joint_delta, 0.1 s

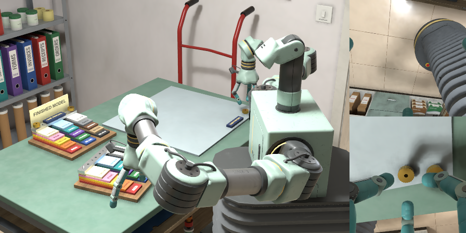R joints 82 128 -89 80 -117 103 -90, 10 -751 908, 0 0 -100, -98 -18 0, 42, tips 0 -29 146, 25 15 146, -25 14 146. L joints 109 37 -86 111 -112 122 -56, 428 150 1049, 0 0 -100, 0 -100 0, 142, tips 0 82 147, 71 -41 147, -71 -41 147. Torso joints 310. Base. Camera 369 1353 1840, -2 -90 -43, -100 3 -1

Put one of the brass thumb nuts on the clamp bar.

R526496463502499474516500t500500500i499500500m500500500 B500500500
